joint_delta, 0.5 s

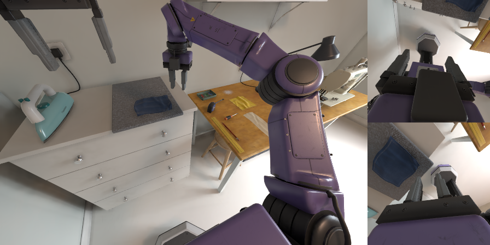R joints 132 26 67 63 77 131 24, 560 -190 355, 1 0 -100, -61 -79 -1, 35. L joints 158 -7 34 41 62 -159 100, 447 52 516, 0 0 -100, 0 -100 0, 94. Torso joints 627. Camera 125 -32 596, 66 -27 -70, -38 -92 0

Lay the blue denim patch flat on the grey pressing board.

R523516491518498520486500 L501500500501499501499500
